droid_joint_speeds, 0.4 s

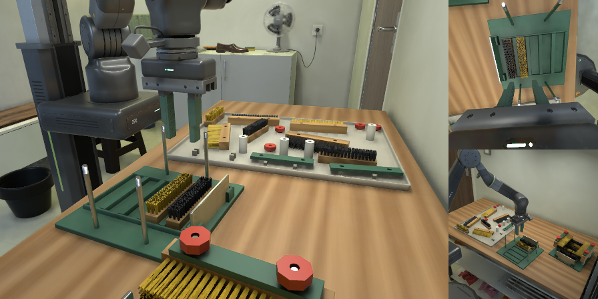R joints 34 45 81 0 54 62, 467 -354 129, 0 0 -100, -99 11 0, 37. Torso joints 434. Base. Camera 693 -799 301, -30 88 -38, 95 32 -1

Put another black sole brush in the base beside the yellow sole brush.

[-0.36, -0.23, 0.30, 0.02, -0.07, 0.44, 0.66, 0.000, 0.000, 0.000, 0.000]
